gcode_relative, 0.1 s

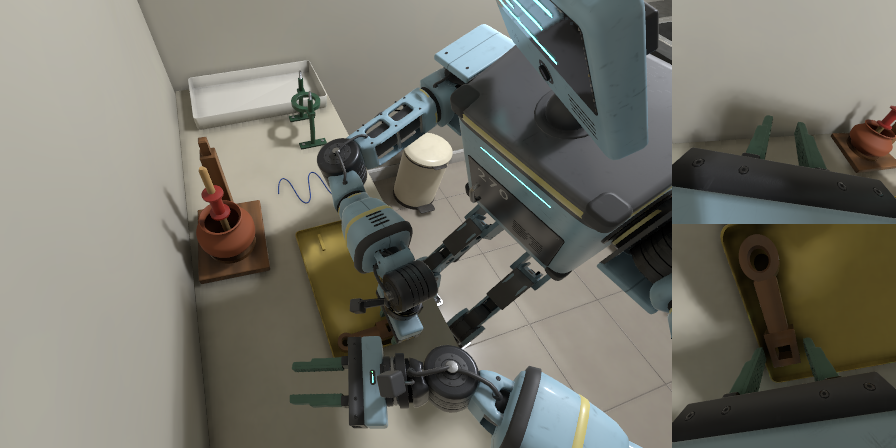R 434 63 29, 0 1 -100, -20 -98 0, 53. L 664 107 233, 85 -49 -20, -50 -87 -1, 32. Base. Camera 678 206 765, -30 -49 -82, -87 49 3

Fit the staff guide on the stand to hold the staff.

T1 G91 G1 X-0.3 Y-0.3 Z-3.1
